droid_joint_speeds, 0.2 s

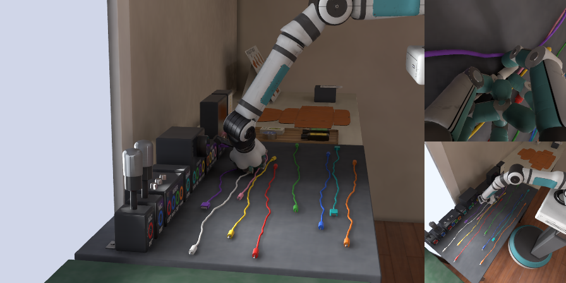R joints -21 82 66 133 -66 40, 612 32 1, -6 -73 -68, -97 -13 23, 21, tips 0 13 126, 25 -8 146, 15 21 147, 14 -10 104, 22 9 81. Torso joints 813. Base. Camera 359 1984 519, 19 -96 -21, -98 -19 0

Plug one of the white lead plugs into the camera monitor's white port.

[0.04, -0.16, 0.17, 0.12, 0.21, -0.09, 0.79, 0.000, 0.000, 0.000, 0.000, 0.000, 0.000, 0.000, 0.000, 0.000, 0.000, 0.000, 0.000, 0.000, 0.000, 0.000, 0.000, 0.000, 0.000, 0.00]
